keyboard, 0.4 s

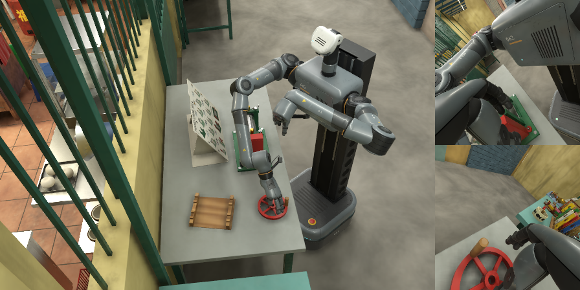R 129 1477 1008, 0 100 0, 33 0 -94, 96, tips 17 -10 123, 29 102 125, 6 103 125, -13 40 67. L 179 1192 1195, -1 100 0, 2 0 -100, 42, tips 17 -17 123, 26 -76 125, 6 -77 124, -13 -40 67. Base. Camera 1547, -7 73 68, 100 9 0

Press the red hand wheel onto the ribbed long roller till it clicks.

R> d3 f15 s8 e1 x1
